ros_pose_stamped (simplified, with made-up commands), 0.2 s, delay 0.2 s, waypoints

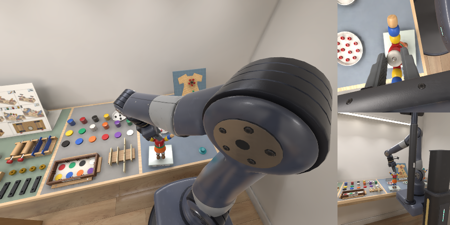R 327 115 217, 2 -36 -93, -100 -5 0, 25. Base. Camera 18 138 700, 66 -14 -74, -21 -98 0
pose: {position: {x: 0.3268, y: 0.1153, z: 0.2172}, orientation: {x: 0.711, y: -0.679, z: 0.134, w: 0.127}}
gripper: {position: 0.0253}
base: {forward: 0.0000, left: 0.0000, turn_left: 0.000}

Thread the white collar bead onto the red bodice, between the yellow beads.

pose: {position: {x: 0.3264, y: 0.1154, z: 0.1963}, orientation: {x: 0.715, y: -0.674, z: 0.135, w: 0.126}}
gripper: {position: 0.0353}
base: {forward: 0.0000, left: 0.0001, turn_left: 0.000}
